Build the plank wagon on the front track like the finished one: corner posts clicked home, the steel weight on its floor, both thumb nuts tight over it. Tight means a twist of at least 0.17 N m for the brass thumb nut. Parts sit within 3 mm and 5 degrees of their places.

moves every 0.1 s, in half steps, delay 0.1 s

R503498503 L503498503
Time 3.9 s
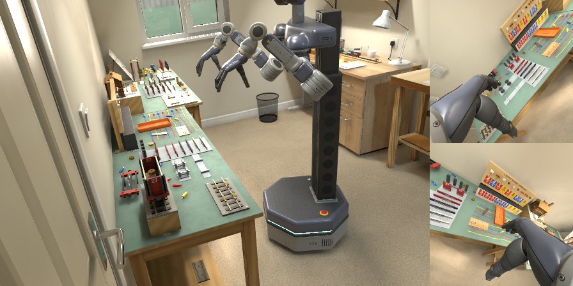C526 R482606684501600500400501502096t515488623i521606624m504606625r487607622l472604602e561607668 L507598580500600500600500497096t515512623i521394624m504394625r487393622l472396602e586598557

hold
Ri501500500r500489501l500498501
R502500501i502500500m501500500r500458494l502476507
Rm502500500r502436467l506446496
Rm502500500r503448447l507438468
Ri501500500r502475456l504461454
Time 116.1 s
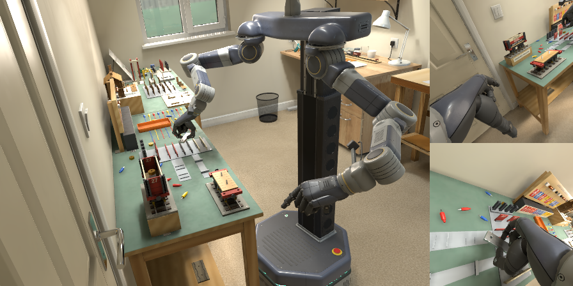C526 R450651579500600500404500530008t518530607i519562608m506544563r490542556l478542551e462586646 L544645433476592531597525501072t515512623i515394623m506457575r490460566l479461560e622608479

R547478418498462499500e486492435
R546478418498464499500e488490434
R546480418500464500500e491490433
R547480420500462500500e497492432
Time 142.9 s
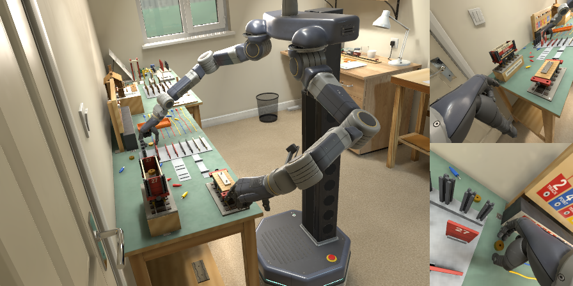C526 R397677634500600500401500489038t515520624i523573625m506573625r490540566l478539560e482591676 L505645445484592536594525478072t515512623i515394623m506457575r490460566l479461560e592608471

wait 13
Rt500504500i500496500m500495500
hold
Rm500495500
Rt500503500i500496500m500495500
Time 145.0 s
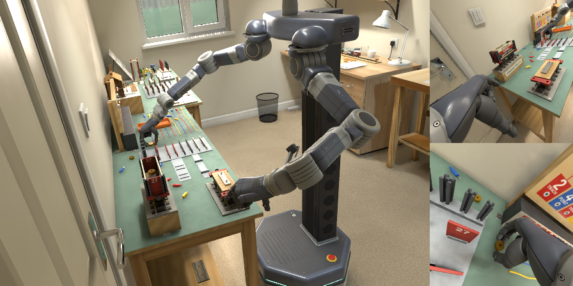C526 R397677634500600500401500489024t515526624i523566625m506564625r490540566l478539560e482591676 L505645445484592536594525478072t515512623i515394623m506457575r490460566l479461560e592608471

Rt500503501i500496501m500495500
Rt500499500i500496500m500500499
Ri500495500m500501499
Ri500494499
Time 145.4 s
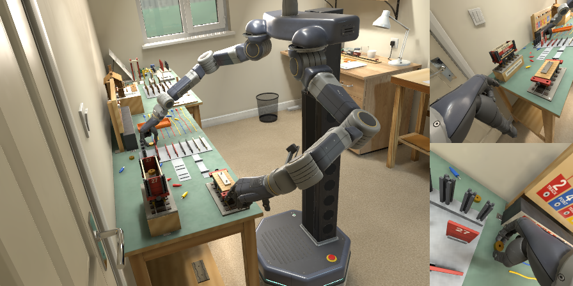C526 R397676634500600500401500489020t515527625i523562626m506561626r490540566l478539560e482591676 L505645445484592536594525478072t515512623i515394623m506457575r490460566l479461560e592608471

Rt500507499i500499499m500496499l500500499
Rt501513498i499498499m500494499r500500498l501500497
R502490501t501510498i500500499m500496499r500500497
R502470501i499497499m500496499r500500497
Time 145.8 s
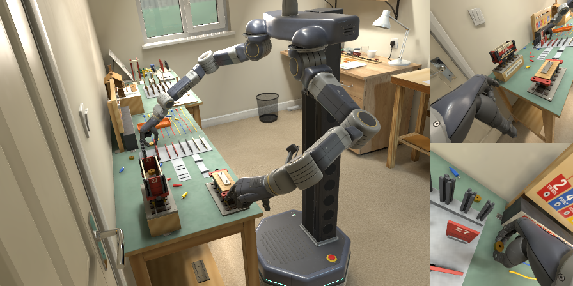C526 R397677634500600500401500489018t515527624i524561625m506560625r490540565l478539559e482591676 L505645445484592536594525478072t515512623i515394623m506457575r490460566l479461560e592608471

R506446495t500508498i499496499m500495498r500500497l501500497
R513424485t500509498i499495499r500500497e501454517
R524416470500498500500m499494498e498444514
R537426453t501510498r500500497l500500498e496450507
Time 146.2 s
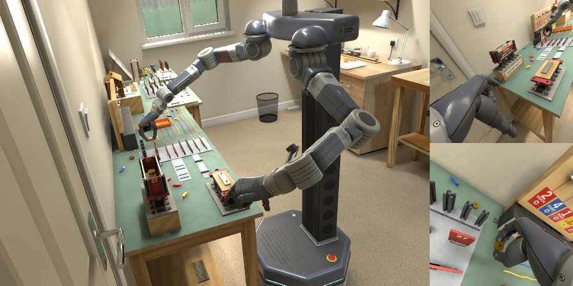C526 R398666633500600500401500489018t515528624i523561625m507561626r490540561l479539555e483585680 L505645445485592536594525478072t515512623i515394623m506457575r490460566l479461560e592608471

R549446435500498500500i499495498m499494497l500500498
R557466421500496500500t501512497m500494497r500501497l500501498
R561482416500496500500t501513497i499494498l500501498e485494481
R563490416500496500500e482498476
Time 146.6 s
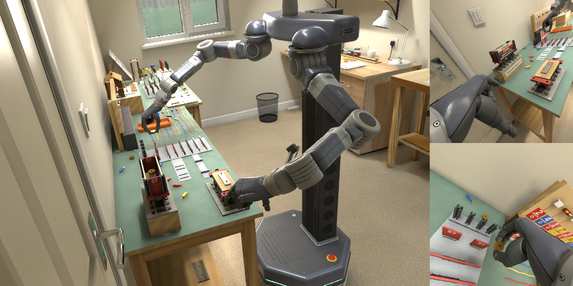C526 R407653619500600500401500487017t516528624i523560625m506560625r490540558l479539553e482577680 L505645445484592536594525478072t515512623i515394623m506457575r490460566l479461560e592608471

R563492416r500501499l500501499e478504468
R563494415501496498500e474506461
R563494415e472508454
R561492416500496500500m500493498r499501499l500501499e472508448
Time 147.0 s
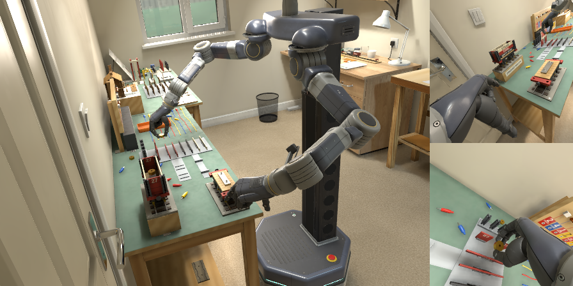C526 R421652600500600501401500484017t516528625i524561625m506560625r490541557l478541552e478578674 L505645445485592536594525478072t515512623i515394623m506457575r490460566l479461560e592608471

R561492416e472506446
R563492416498496499500e473506438
R563492416e474510432
R563492416500496500500e476510426
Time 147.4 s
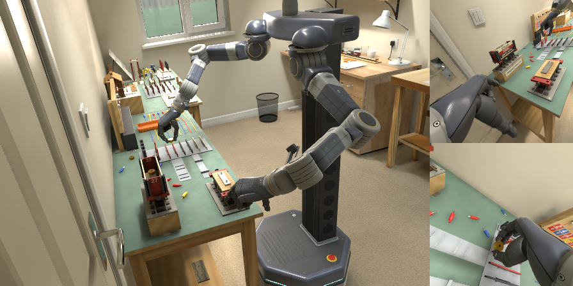C526 R434650581500600500402500481017t516528625i524561625m507560626r490542556l478542551e472579662 L505645445484592536594525478072t515512623i515394623m506457575r490460566l479461560e592608471

R563492416e479508416
R561492416500496500500e484508414
R561492416e489508411
R562492418500496500500e495504407
